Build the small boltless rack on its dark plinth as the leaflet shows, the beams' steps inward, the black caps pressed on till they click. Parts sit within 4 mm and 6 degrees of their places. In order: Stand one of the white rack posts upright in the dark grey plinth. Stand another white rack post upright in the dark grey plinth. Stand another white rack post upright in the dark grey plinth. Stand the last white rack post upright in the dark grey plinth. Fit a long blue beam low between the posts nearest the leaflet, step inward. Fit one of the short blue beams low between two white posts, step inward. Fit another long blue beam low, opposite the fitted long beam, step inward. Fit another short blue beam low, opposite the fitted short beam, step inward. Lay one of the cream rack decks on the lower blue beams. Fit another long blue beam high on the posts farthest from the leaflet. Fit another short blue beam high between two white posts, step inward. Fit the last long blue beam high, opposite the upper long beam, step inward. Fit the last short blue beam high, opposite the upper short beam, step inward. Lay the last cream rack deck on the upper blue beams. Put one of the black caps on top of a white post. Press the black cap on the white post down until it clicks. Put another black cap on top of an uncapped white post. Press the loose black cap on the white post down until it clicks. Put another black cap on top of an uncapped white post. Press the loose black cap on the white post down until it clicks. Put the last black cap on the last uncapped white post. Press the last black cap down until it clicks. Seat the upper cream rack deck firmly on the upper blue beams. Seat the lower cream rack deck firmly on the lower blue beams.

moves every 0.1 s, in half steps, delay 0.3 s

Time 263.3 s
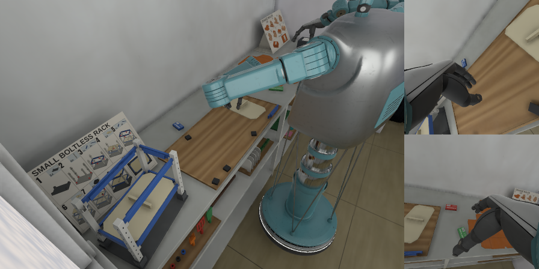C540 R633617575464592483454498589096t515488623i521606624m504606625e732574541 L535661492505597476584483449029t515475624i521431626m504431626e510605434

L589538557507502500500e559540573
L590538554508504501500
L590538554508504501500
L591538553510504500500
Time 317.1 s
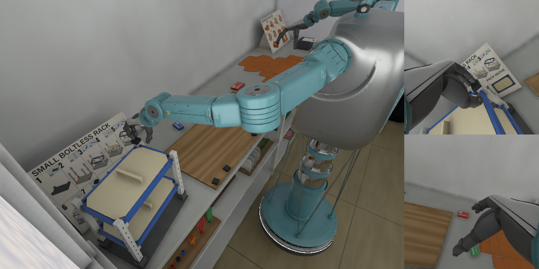C540 R611617572467592477439498579096t515488623i521606624m504606625e714574556 L437631405486599507588516456040t516480624i521425625m504425625e528572358

L580542554496530498500
L585544555496526498500
L589548557498524497500
L588546558498522497500
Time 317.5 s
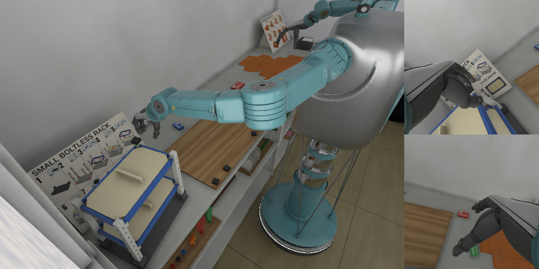C540 R611617572467592477439498579096t515488623i521606624m504606625e714574556 L448631412488599507580514442040t516480624i521425625m504425625e531569356

L588546558498522497500
L588546558498520497500
L588546558499520498500
L588546558499520498500
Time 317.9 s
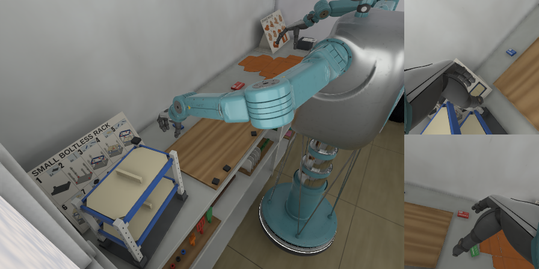C540 R611617572467592477439498579096t515488623i521606624m504606625e714574556 L466641424490599506570511429040t516480624i521425625m504425625e532568355

L588544558499518498500
L588544558498518497500
L588546558496518498500
L586546556497518500500
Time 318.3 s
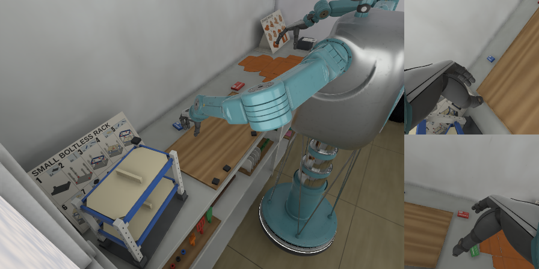C540 R611617572467592477439498579096t515488623i521606624m504606625e714574556 L485651436492600506559509420040t516480624i521425625m504425625e530572357

L586546556499518498500
L588544558499518498500
L588544558499518498500
L589546557499520498500
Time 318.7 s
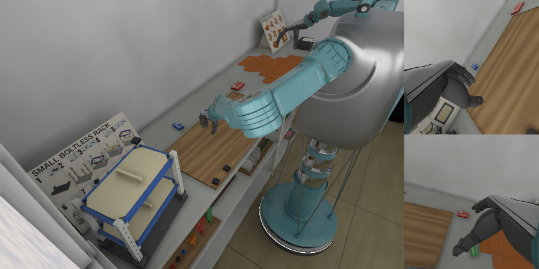C540 R611617572467592477439498579096t515488623i521606624m504606625e714574556 L503660448494600505548507413040t516480624i521425625m504425625e526582362

L588546555496520498500
L586544556496520498500
L588544558497520500500e496572559
L588546558499522498500
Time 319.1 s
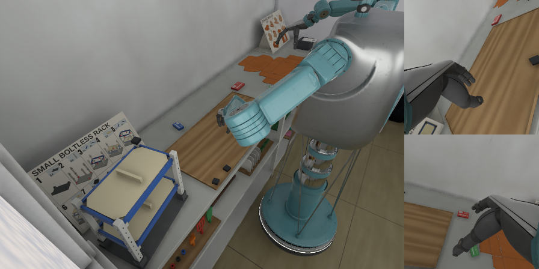C540 R611617572467592477439498579096t515488623i521606624m504606625e714574556 L522670461496600504536505407040t516480624i521425625m504425625e523596370

L586544556498524497500
L584542556496526498500
L577538551496526498500
L566532544498524497500
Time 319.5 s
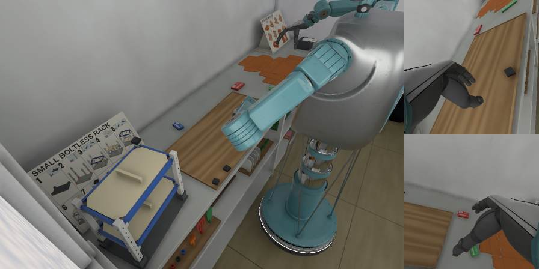C540 R611617572467592477439498579096t515488623i521606624m504606625e714574556 L540679473498600503521503402040t516480624i521425625m504425625e523612383

L546524531499520498500
L531516520499516498500
L517510510
L507504507500504500500
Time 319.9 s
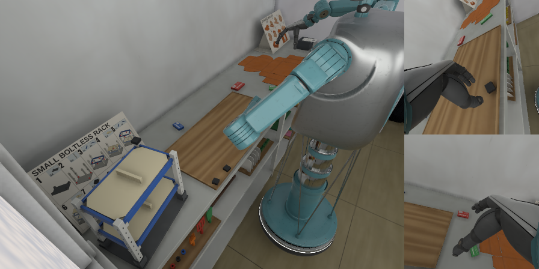C540 R611617572467592477439498579096t515488623i521606624m504606625e714574556 L555687483499600500503500400040t516480624i521425625m504425625e525621395

hold
L500500500
hold
hold
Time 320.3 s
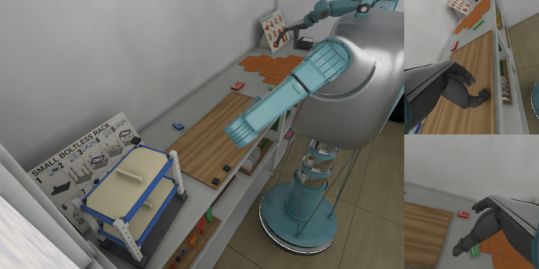C540 R611617572467592477439498579096t515488623i521606624m504606625e714574556 L559688485499600500497500400040t516480624i521425625m504425625e526622398

L500518497t499495500i500504500m500504500
L500534497
L500542497i500504500m500504500
L502540499500502497500t500496499m500501500
L500534500t501485496i500509498m500505499
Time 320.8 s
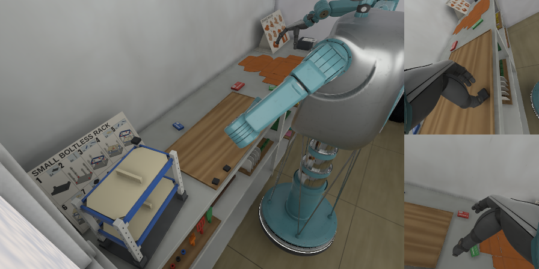C540 R611617572467592477439498579096t515488623i521606624m504606625e714574556 L559692484499600500497500400034t515477624i521428625m504428625e527623397

L499524498500500500500t500498500i500501500m500501500
L500512500t501490498i500506499m500504499
L500508500t500507502i500498501m500499501
L500506500t500507501i500498501
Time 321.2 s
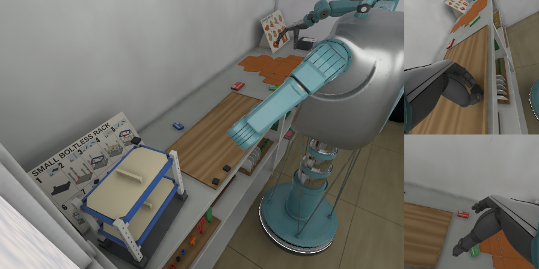C540 R611617572467592477439498579096t515488623i521606624m504606625e714574556 L559699484501600500497500400022t515469623i521433624m505431625e529625398

Lt500508501m499499501
Lt500504500
hold
Lt501502501
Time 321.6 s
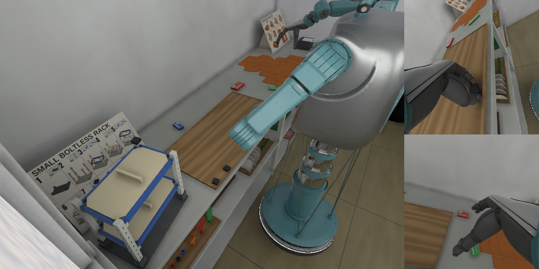C540 R611617572467592477439498579096t515488623i521606624m504606625e714574556 L559700484500600500497500400030t515476624i521430626m504430626e529626398

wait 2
Lt501494500i500505500m501505500
Lt502490499
Lt503486499
Lt501491499i500503500m500503500
Lt500492498i500505498m499505498
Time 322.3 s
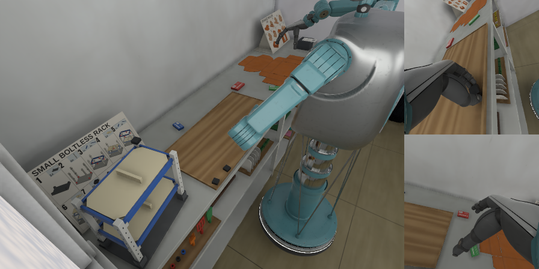C540 R611617572467592477439498579096t515488623i521606624m504606625e714574556 L559700484500600500497500400024t515472625i521433626m504433626e529626398

Lt499493497i500509497m499507497
Lt498493496i500511496m500509496
Lt498493496i500512497m501510496
Lt498491496i499512498
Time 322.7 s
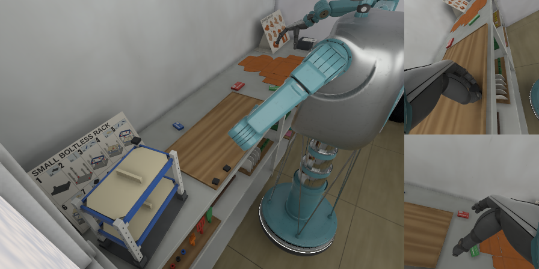C540 R611617572467592477439498579096t515488623i521606624m504606625e714574556 L559700484500600500497500400023t516471625i521434625m503434626e529626398

hold
hold
L500476500e487488499
L499454498e479478498
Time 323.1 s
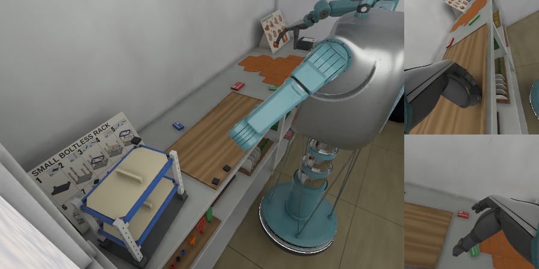C540 R611617572467592477439498579096t515488623i521606624m504606625e714574556 L559700484500600500497500400022t513476624i521439625m504438624e529626398

L492442496497498500500
L483440490497496500500
L471434479496488498500
L458428468493478497500
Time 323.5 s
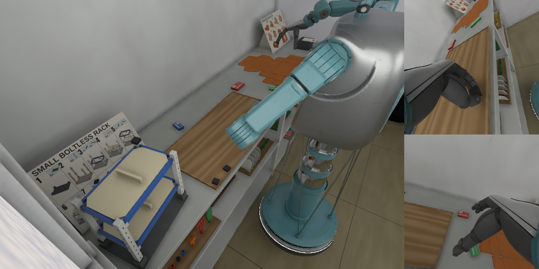C540 R611617572467592477439498579096t515488623i521606624m504606625e714574556 L558692484500600499497499400022t512476624i521439625m504438624e526622397

L451426461493476497500
L447426457495478496500
L442430456496480498500
L436434455497484502500
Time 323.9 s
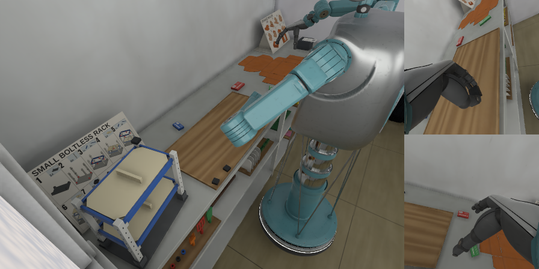C540 R611617572467592477439498579096t515488623i521606624m504606625e714574556 L550677478502600496510496401022t512476624i521439625m504438624e521613390

L429440455498490504500
L427446456498492504500
L428452460498494504500
L433458464497498507500
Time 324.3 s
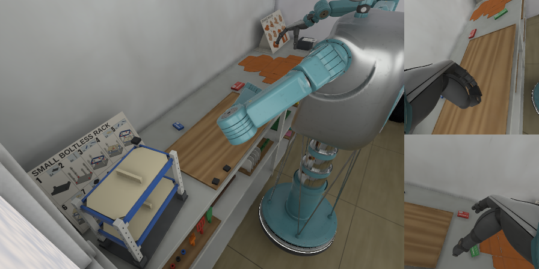C540 R611617572467592477439498579096t515488623i521606624m504606625e714574556 L537663468502600494521494403022t512476624i521439625m504438624e519599379

L445464470499502506500
L461468476501502504500
L478480486502502503500
hold
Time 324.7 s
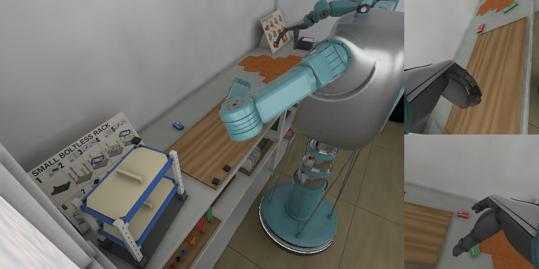C540 R611617572467592477439498579096t515488623i521606624m504606625e714574556 L523654460499600493524494403022t512476624i521439625m504438624e521588370

hold
hold
hold
hold
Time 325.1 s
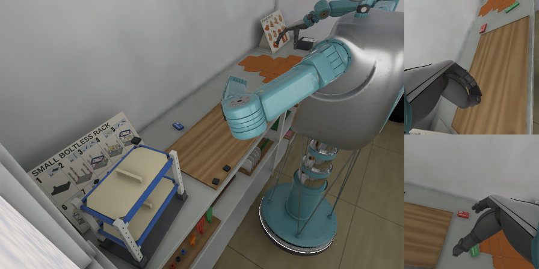C540 R611617572467592477439498579096t515488623i521606624m504606625e714574556 L520651459497600494523495403022t512476624i521439625m504438624e522585367

L502502499
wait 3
B500503505
B500512518
B499523536
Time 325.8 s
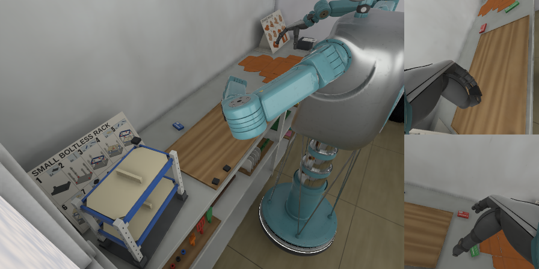C540 R611617572467592477439498579096t515488623i521606624m504606625e714574556 L521652459497600494523495403022t512476624i521439625m504438624e522585367

L494502495 B499533551
B499538559
B499538560
B498533553
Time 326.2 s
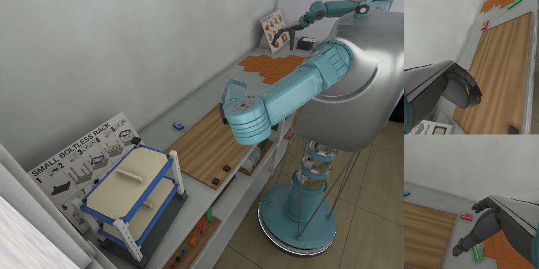C540 R597618565469592474433498575096t515488623i521606624m504606625e698574556 L516652446497600494530495405022t512476624i521439625m504438624e524585350

B499525539
B500513520
hold
hold
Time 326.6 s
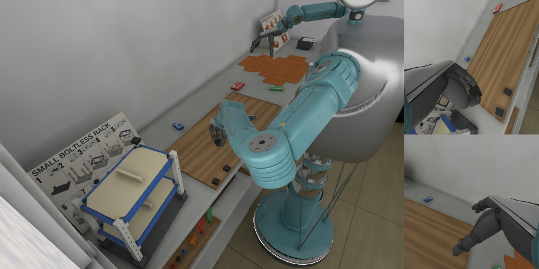C540 R567617544474592470422499562096t515488623i521606624m504606625e670574554 L507652413499600494546495411022t512476624i521439625m504438624e531585323

hold
hold
hold
hold
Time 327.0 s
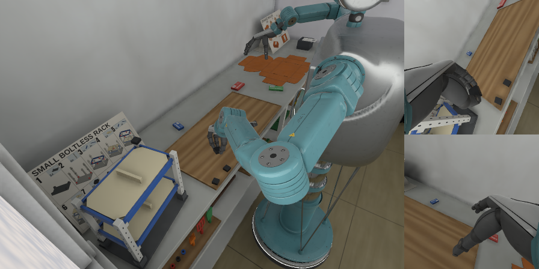C540 R564618543475592469421498561096t515488623i521606624m504606625e669574554 L507652410499600494547495412022t512476624i521440625m504438624e532585322

hold
hold
hold
L487478492497498495500
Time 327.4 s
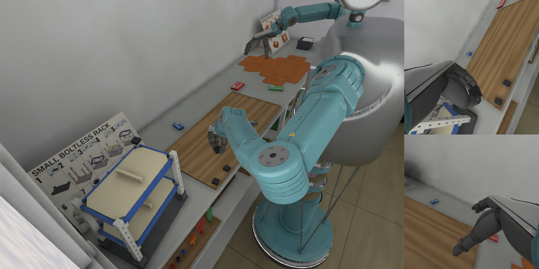C540 R564617542475592469421498561096t515488623i521606624m504606625e669574554 L507652410499600494547495412022t512476624i521440625m504438624e532585322

L474454484494496492500
L458438476492492489500
L445432468491490487500
L433430461491488487500
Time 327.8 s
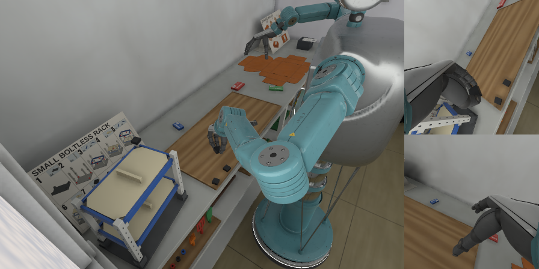C540 R564617542475592469421498561096t515488623i521606624m504606625e668574554 L505649408501600492548493413022t512476624i521440625m504438624e532583321

L424436455492486489500
L421446448491484491500
L418454440491482494500
L418460433490480497500
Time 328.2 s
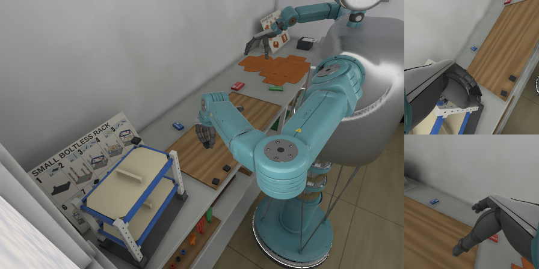C540 R564617542475592469421498561096t515488623i521606624m504606625e668574554 L493635401510599487554483417022t512476624i521440625m504438624e531580322

L420468429492480499500
L422478425492478499500
L425482421493478500500
L428488416493476500500
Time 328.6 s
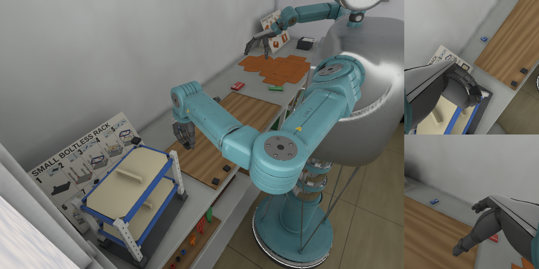C540 R564617542475592469421498561096t515488623i521606624m504606625e668574554 L477625388517597483563476426022t512476624i521440625m504438624e529579323

L429492413492476503500
L432496411493476505500
L435502409496478505500
L440506408499484506500
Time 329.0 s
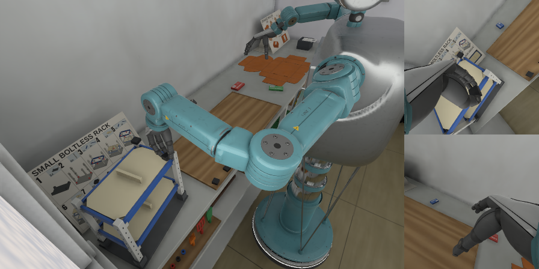C540 R564617542475592469421498561096t515488623i521606624m504606625e669574554 L459622369521596481576472441022t512476624i521440625m504438624e527580326

L443510406500488507500e486498512
L445512404501488509500e486496515
L446516406501484512500
L454518417501482512500
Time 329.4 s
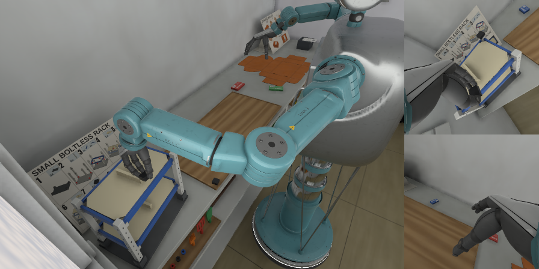C540 R564617542475592469421498561096t515488623i521606624m504606625e668574554 L448622352521596483583474450022t512476624i521440625m504438624e524580328

L463520433501482512500
L474524457501486509500
L485526479500492507500
L494520492
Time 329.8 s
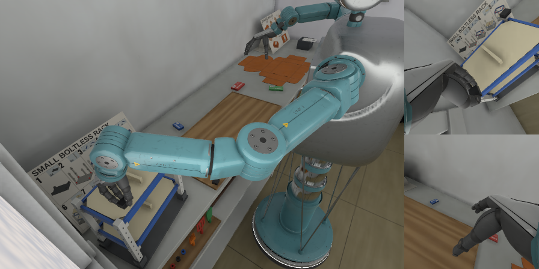C540 R564617542475592469421498561096t515488623i521606624m504606625e669574554 L438626334516598487589480460022t512476624i521440625m504438624e521580332

L498510497500498503500
L499504498
hold
hold
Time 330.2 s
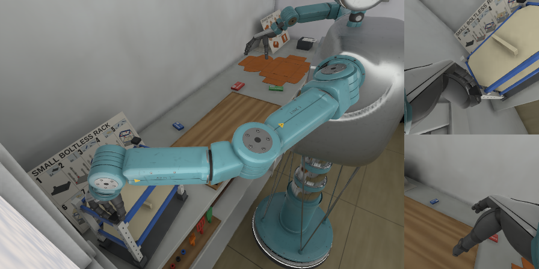C540 R564617542475592469421498561096t515488623i521606624m504606625e668574554 L435630329513599488592484464022t512476624i521440625m504438624e521582333

hold
hold
L500502500
hold
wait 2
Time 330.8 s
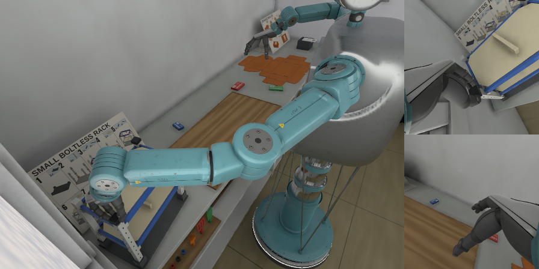C540 R564617542475592469421498561096t515488623i521606624m504606625e668574554 L435631329512599488592484465022t512476624i521440625m504438624e521582333

hold
hold
L500498503
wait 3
L498502501
L497502502500498500500
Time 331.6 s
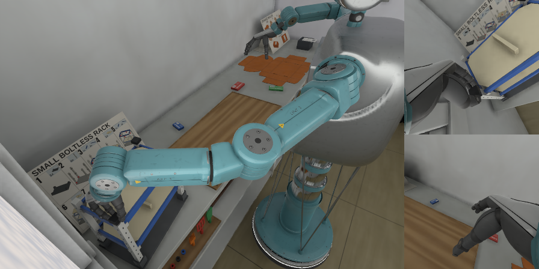C540 R564617542475592469421498561096t515488623i521606624m504606625e668574554 L435630329512599489592484465022t512476624i521440625m504438624e521582333

L497504502
L500504500
L502506499
L500506500
hold
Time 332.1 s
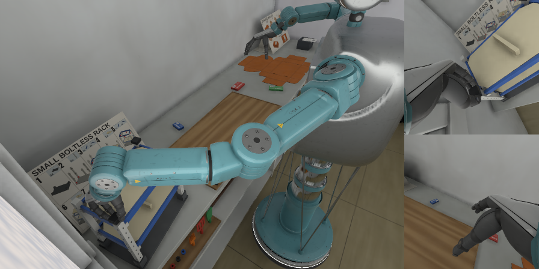C540 R564617542475592469421498561096t515488623i521606624m504606625e668574554 L434631330512599489593484466022t512476624i521440625m504438624e520582333

L500502500
L502500496
L502502496
L500502497
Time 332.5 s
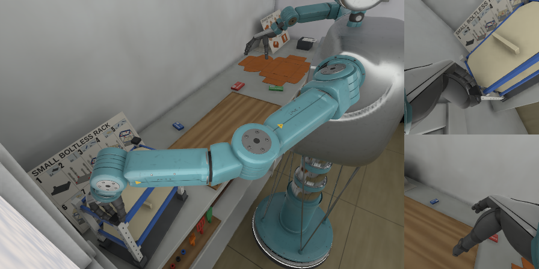C540 R564617542475592469421498561096t515488623i521606624m504606625e668574554 L434632330512599489593484466022t512476624i521440625m504438624e520583333

L500502497502500499500
L500500497508500501500
L500502497515500504500
L501504494519500506500
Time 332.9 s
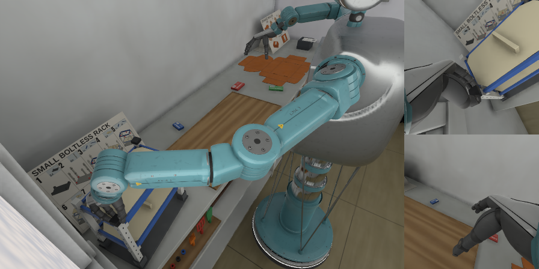C540 R564617542475592469421498561096t515488623i521606624m504606625e668574554 L435632329513599489593484466022t512476624i521440625m504438624e520583333

L501504494520500508500
L502504496517500507500
L502504496513500505500
L500502497510500503500
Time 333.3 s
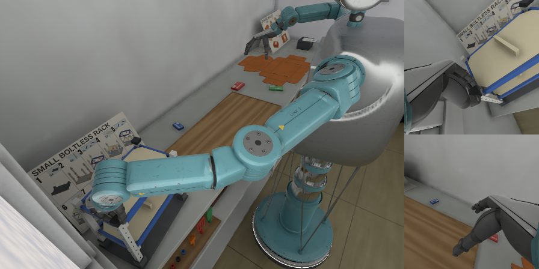C540 R564617542475592469421498561096t515488623i521606624m504606625e668574554 L435633329509600501593492464022t512476624i521440625m504438624e521584332

L500502500
hold
hold
hold
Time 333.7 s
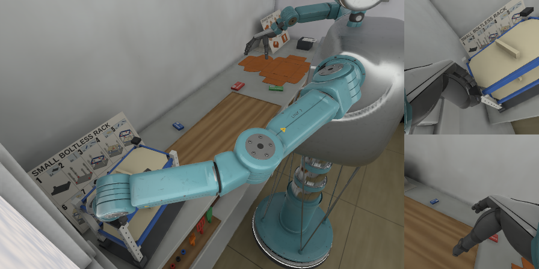C540 R564617542475592469421498561096t515488623i521606624m504606625e668574554 L435634329506599509593498464022t512476624i521440625m504438624e522584332

L500502500
L500504500
hold
hold
hold
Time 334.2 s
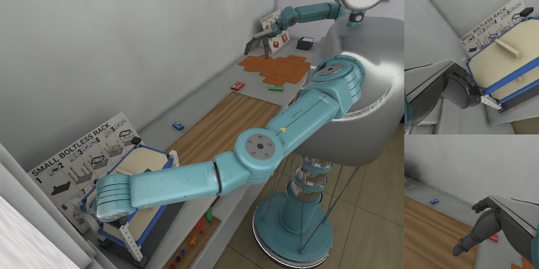C540 R564617542475592469421498561096t515488623i521606624m504606625e668574554 L435634329506599508593497464022t512476624i521440625m504438624e522585332

Lt504505500i500488499m500486499
Lt506508500i499489499m501489497
Lt508510500i498489498m501489497
Lt503505501i499488500m500490500
Lt498499501i501494501m499495503
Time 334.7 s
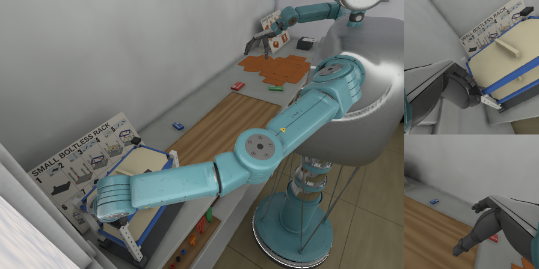C540 R564617542475592469421498561096t515488623i521606624m504606625e668574554 L435634329506599508593497464027t514477623i521436625m504433623e522585332

Lt496496501i502497502m499499504
Li501502501
hold
Li500501500
